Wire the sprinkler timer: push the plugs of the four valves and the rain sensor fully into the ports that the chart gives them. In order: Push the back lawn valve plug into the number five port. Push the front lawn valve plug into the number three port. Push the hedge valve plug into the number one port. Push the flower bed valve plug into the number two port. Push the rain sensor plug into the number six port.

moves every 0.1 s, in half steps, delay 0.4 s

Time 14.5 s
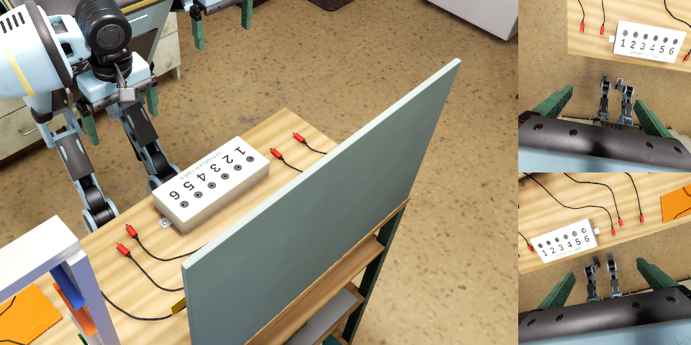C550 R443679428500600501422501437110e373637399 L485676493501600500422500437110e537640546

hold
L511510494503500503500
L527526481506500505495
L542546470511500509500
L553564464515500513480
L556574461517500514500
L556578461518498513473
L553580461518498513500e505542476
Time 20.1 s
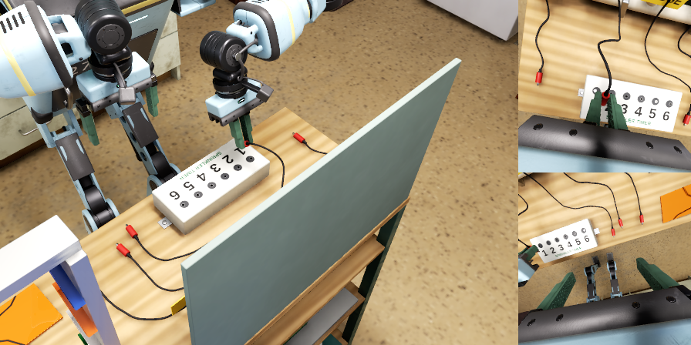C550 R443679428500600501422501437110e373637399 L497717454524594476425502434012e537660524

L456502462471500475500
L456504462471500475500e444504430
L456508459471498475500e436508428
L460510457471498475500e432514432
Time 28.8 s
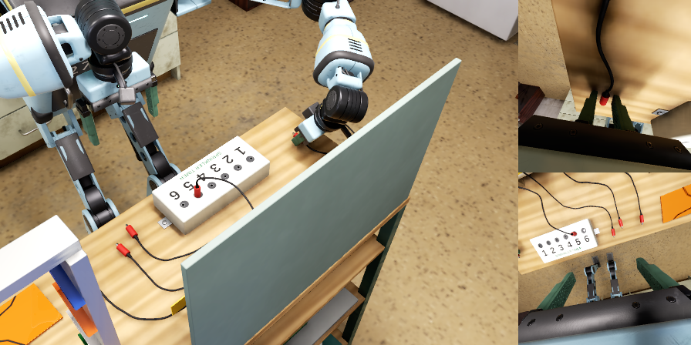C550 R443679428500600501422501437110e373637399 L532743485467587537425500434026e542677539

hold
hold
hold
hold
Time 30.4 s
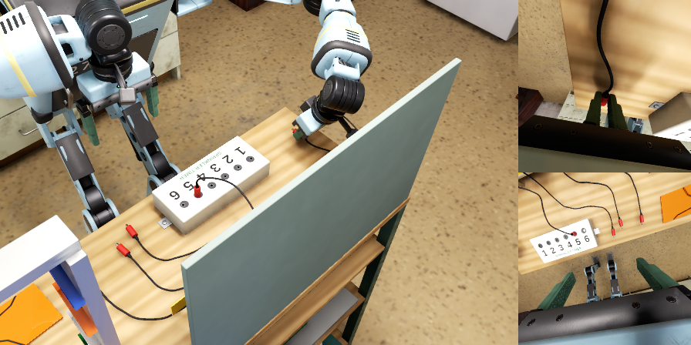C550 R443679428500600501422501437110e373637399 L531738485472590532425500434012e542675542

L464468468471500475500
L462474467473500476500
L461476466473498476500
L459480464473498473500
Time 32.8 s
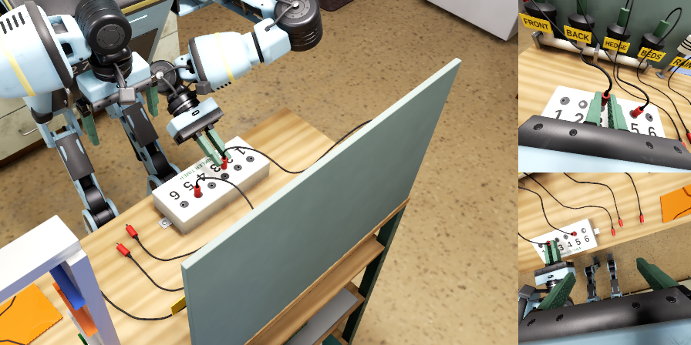C550 R443679428500600501422501437110e373637399 L487720444560549436427500432012e524669501

L500516500
L500514500
L500516500e497506497
L501522498502500501500e497506497
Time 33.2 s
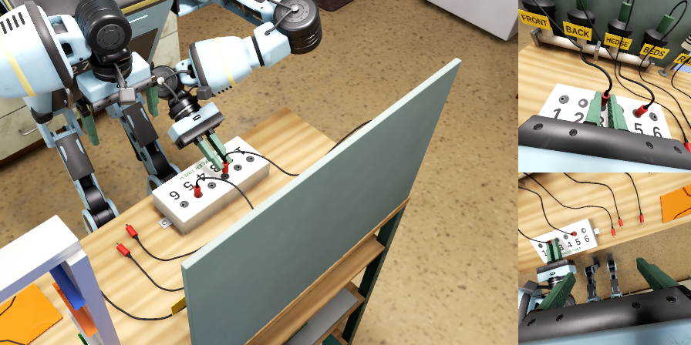C550 R443679428500600501422501437110e373637399 L487723444560549437427501432012e524671501

L501526498505500504500
L501528498506500505500
L501524498
hold
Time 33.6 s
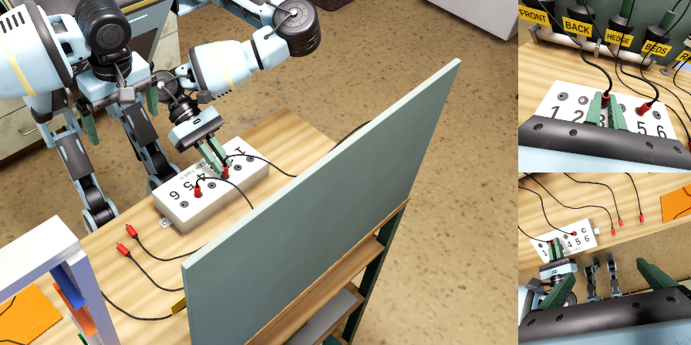C550 R443679429500600501422501437110e373637399 L487726444560548436427500432012e524673500

hold
L501516498505500504500
L503506500502500501500
L501502498
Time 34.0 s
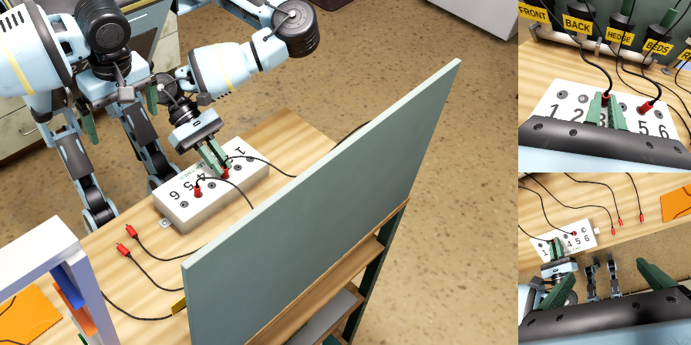C550 R443679429500600500422501437110e373637399 L487727444560548437427500431012e524674500

L501498498
L501496498
hold
hold
L500498500498500499514
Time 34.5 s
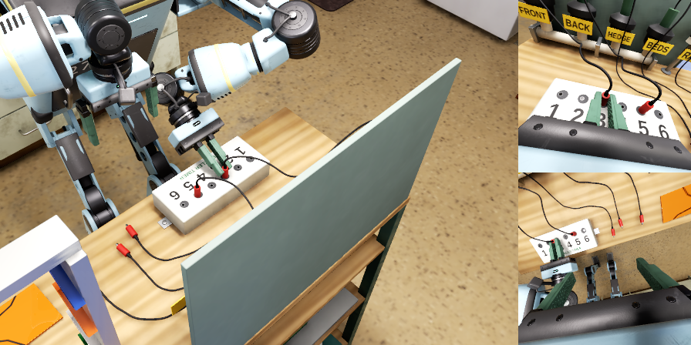C550 R443679428500600501422501437110e373637399 L487727444560549437428500431012e524674500

L500500500
hold
L502502501
hold
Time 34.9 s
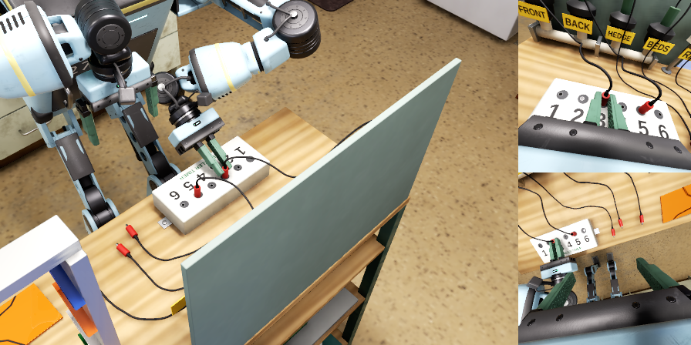C550 R443679428500600501422501437110e373637399 L487727444560550437427500431012e524674500

hold
hold
hold
R498524490505500504500 L494484513506500505500e506482505
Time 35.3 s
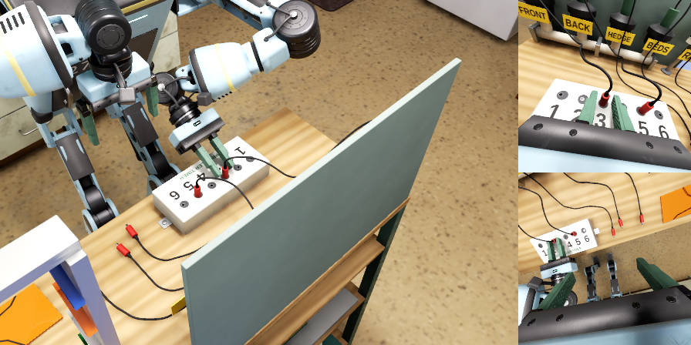C550 R443679428500600501422501437110e373637399 L488727444560549437427500431026e524674500

R496550480511500509489 L493468529514500512500
R492572472516500512500 L506460545520500517500
R494586471519500514471e502552483 L522458557523500523507
R495594472521502518500e503554484 L535462563524500524500
R494596473521502518465e509558487 L543468564524500524514
R495596475521500516500e512560489 L548474561524500524500e543466612
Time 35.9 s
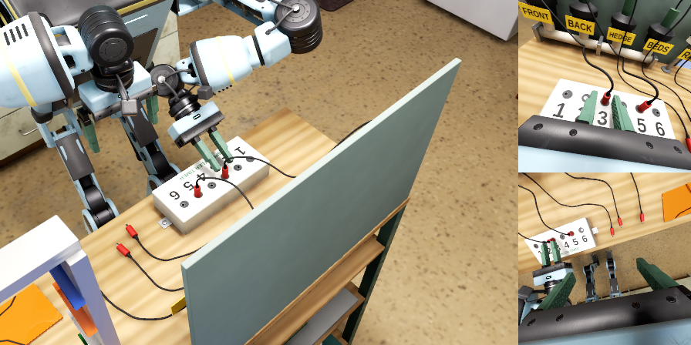C550 R443682427498600503422500437110e373640397 L487724446559552438427500431026e525671502

R496594478521500516486e515560492 L551478560524500524510
R496594480521500516500e520558496 L552480559524500524500
R496594483520500517500 L555486559527500524510
R498578487515502513500 L556486557527500524500
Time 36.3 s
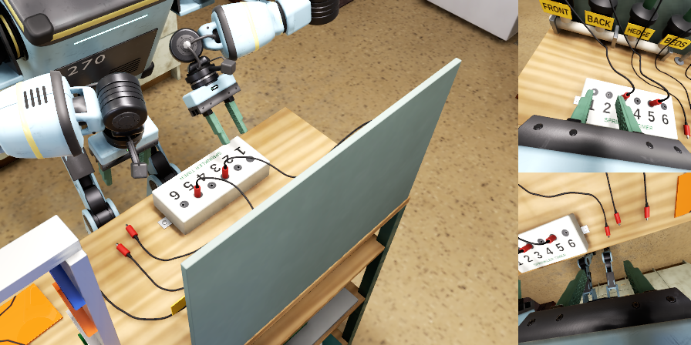C550 R441704420485597520421500438060e374653394 L494715460547573451427500431043e536663521

R498558493511502509500 L556488557524500524503
R498530499506500505500 L558488559524500524500
R500508500 L559490557524500524500
L560494556524500524500
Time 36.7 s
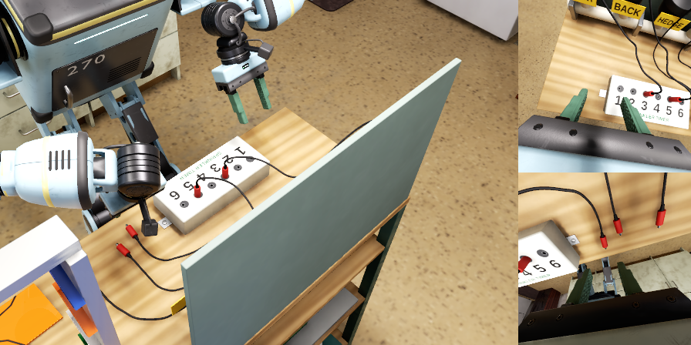C550 R440725416473590535421501438046e378666393 L505711473533588466427501432063e542659546

R500500500 L557496553526500522500
L548498545521500518500
L536498534514500512500
L520500520508500507500
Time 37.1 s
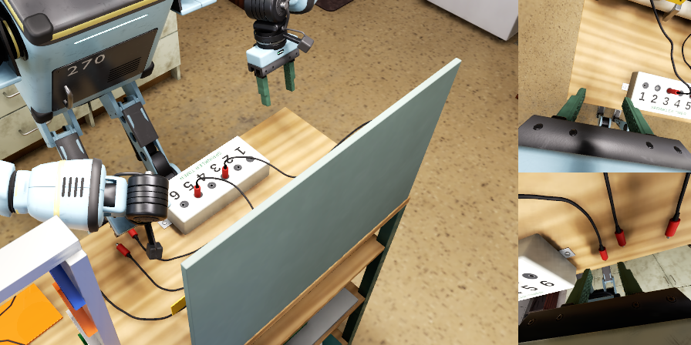C550 R440733415469586540421500439046e381671393 L518708486515597484427500432066e542661565

hold
hold
hold
R500518497500500500494 L500500500
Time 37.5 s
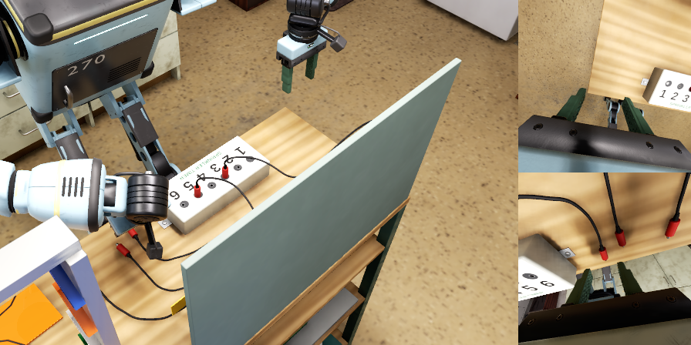C550 R440733415469586540421500439046e381671393 L529708496501600498427500431066e541663572

R498534496500500500485
R498540499
R501534498500500500496
R500526500
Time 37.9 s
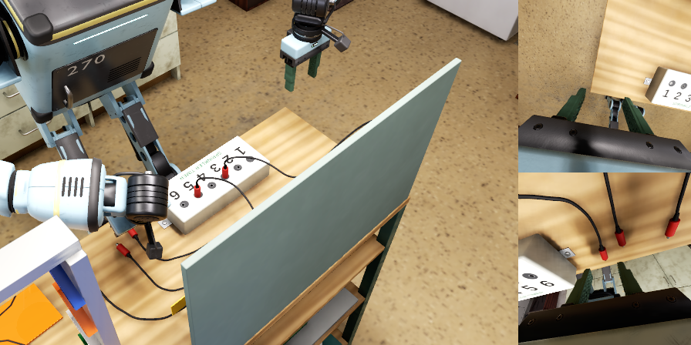C550 R440733415469586540421500439046e381671393 L530708497500600500427500431066e541663573

R500516500
R500508500
hold
hold
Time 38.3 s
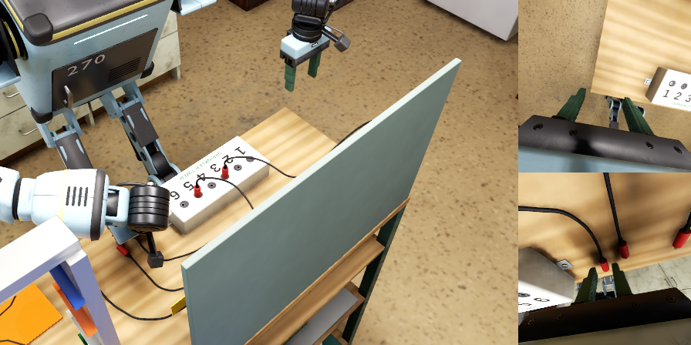C550 R440740414469586540421500439027e381675394 L530708497500600500427500431066e541663573

R500500500498500499497
R500502500
R500502500500500500476
hold
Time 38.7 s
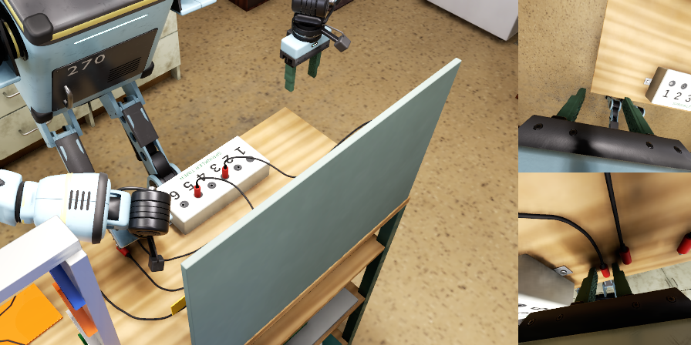C550 R440742414469586540421500439027e382677394 L530708497500600500427500431066e541663573

hold
hold
hold
hold
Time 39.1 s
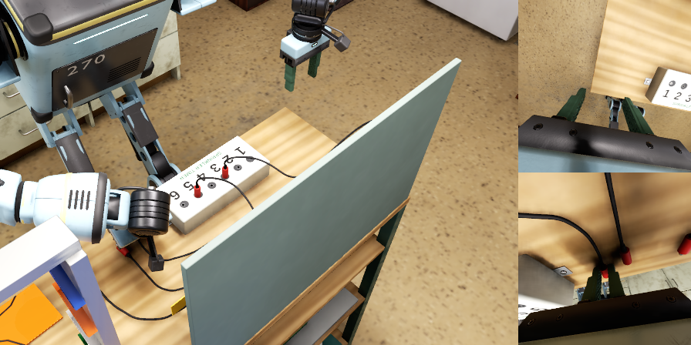C550 R440743414469587540421500439013e381677394 L530708497500600500427500431066e541663573

hold
Re494516500
Re492528501 Le500492503
Re490534502
Re493536505
R500494500498500499500e492530503
R505474504495500496500
R508454512489500491500
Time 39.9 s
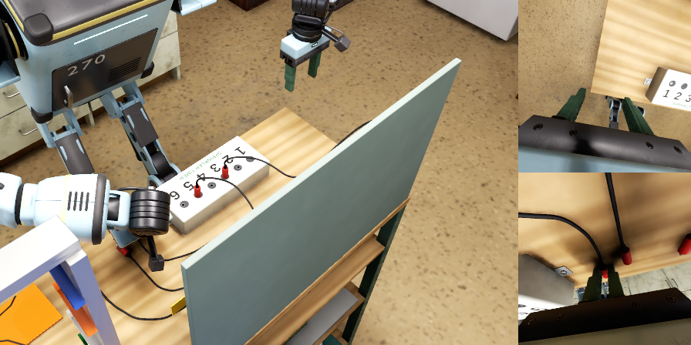C550 R440743414469586540421500439012e381680394 L530708497500600500427500431066e541662573

R518440521480500483500
R526442531474498478500
R534448537473498476500
R539452540473498476500
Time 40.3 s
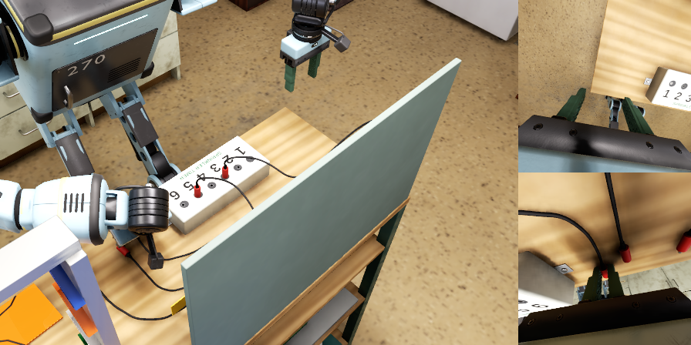C550 R440741415471587539421500439012e379685394 L530708497500600500427500431066e541662573

R543458543471498475500
R544464544471498475500
R547468544471498475500
R551470542471498475500
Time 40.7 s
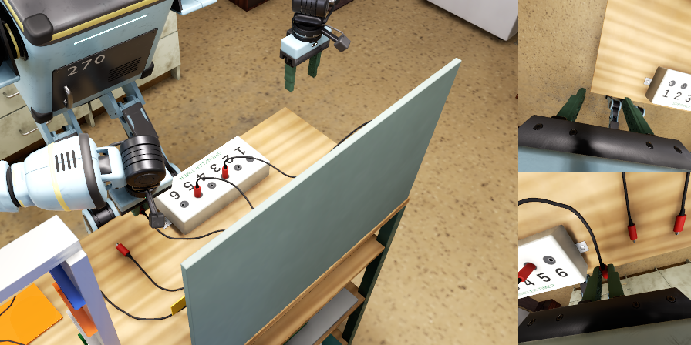C550 R445728421484596522422501438012e378677393 L530708497500600500427500431066e541662573

R554476545471498475500
R555480543471498475500e557468523
R557482542471498475500e559468527
R558486543471498475500e566480534
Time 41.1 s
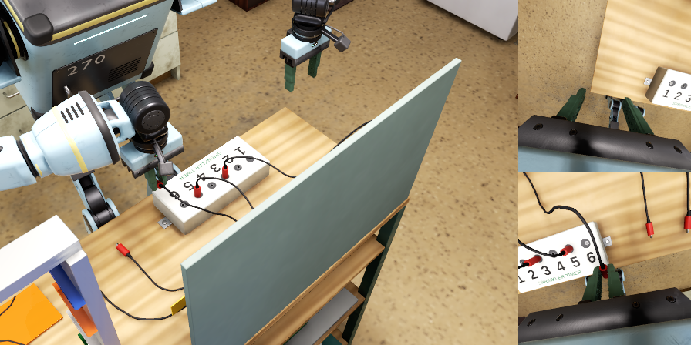C550 R455720430503600500423502436012e385671395 L530708497500600500427500431066e541662573

R559490541471498475500e566488537
R561494540471498475500e567488542
R562494538471498475500
R561502537471498475500
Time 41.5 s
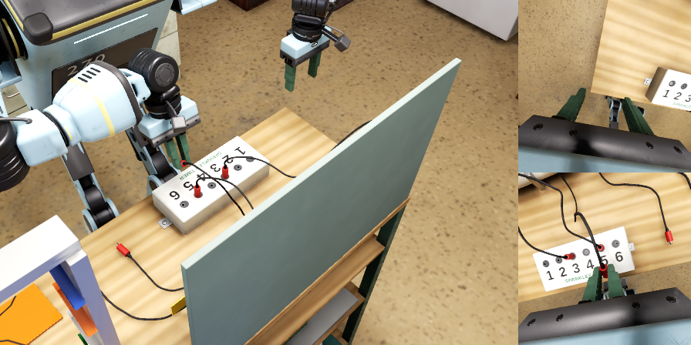C550 R467715440521595479424502435012e398665400 L530708497500600500427500431066e541661573

R563506534470498474500
R565510533470498474500
R564516530471498475500
R560522523473498476500
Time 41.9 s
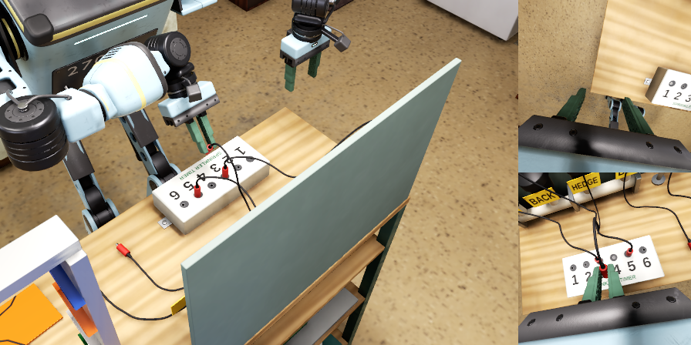C550 R480713449539583460426502433012e413662409 L530708497500600500427500431066e541662573

R546526514479498482500
R532524506486498488500
R514514502
R504504501498500499500
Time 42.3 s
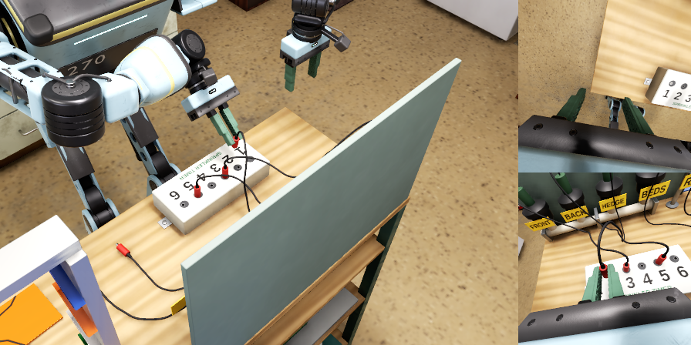C550 R494716456553563444427501432012e427662423 L530708497500600500427500431066e541662573

R500500500
hold
hold
hold
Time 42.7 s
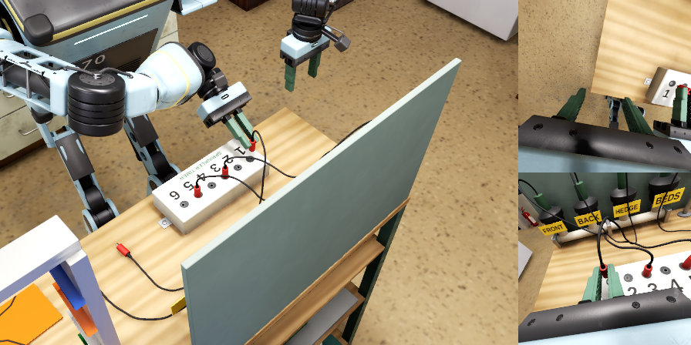C550 R502720458559551438427500431012e432665430 L530708497500600500427500431066e541662573

R497510500
R496520502
R496522502
R500516500
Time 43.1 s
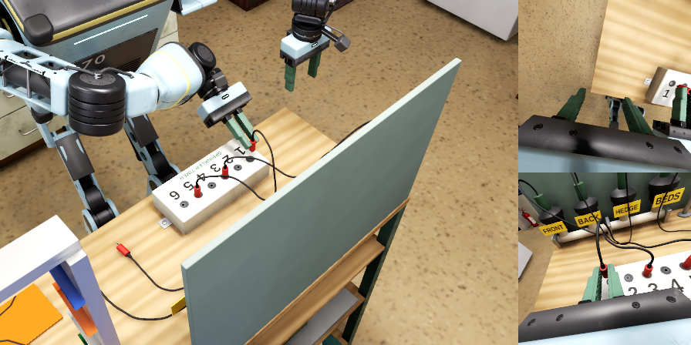C550 R502720458559551437427500431012e432665430 L530708497500600500427500431066e541662573

R500514500
R500516500
R500518500
R499520502502500501500
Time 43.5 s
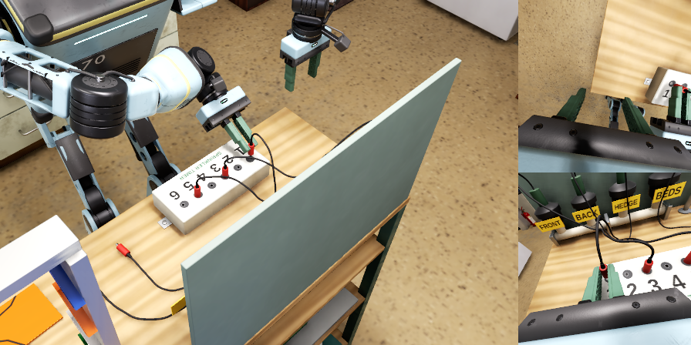C550 R501724458559551437427500431012e433667430 L530708497500600500427500431066e541662573

R499524502503500503500
R499528502506500505500
R499524502
hold
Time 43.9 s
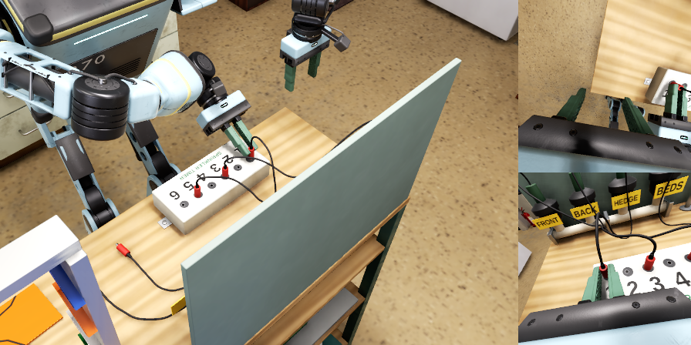C550 R501727458560550437427501431013e433669431 L529708497500600499427500431066e541662573

hold
R500514500503498503500
R498506499502498501500
R498500499
R498496499
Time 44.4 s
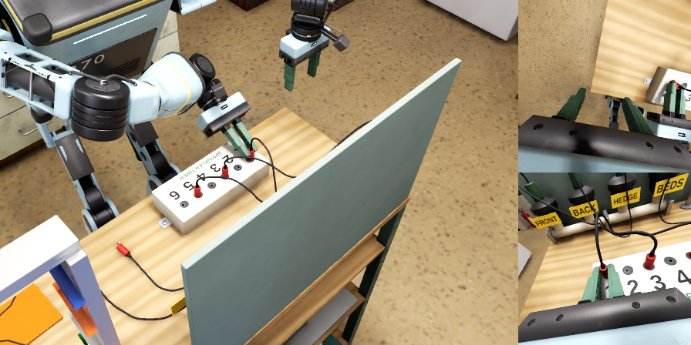C550 R501728458560550437427501432013e433670431 L529708497500600499427500431066e541662573

hold
hold
R498498499498500499514
hold
